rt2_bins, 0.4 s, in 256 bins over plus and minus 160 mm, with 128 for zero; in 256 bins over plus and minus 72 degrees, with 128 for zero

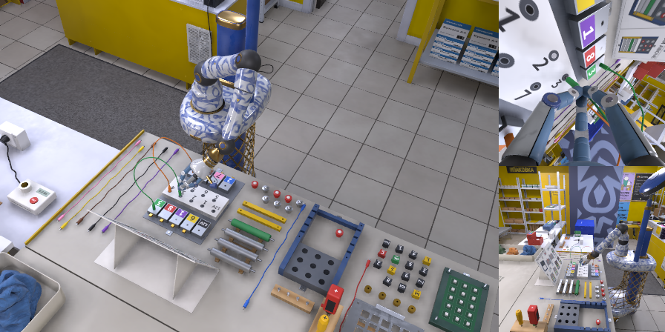R 517 157 924, 55 -48 -68, 40 -56 72, 0, tips 0 -6 148, 5 4 149, -6 3 149. Base. Camera 1536 928 2382, -62 -29 -72, -46 88 4

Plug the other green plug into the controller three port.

0 127 128 121 128 128 128 235 128 128 128 128 128 128 128 128 128 128 128 128
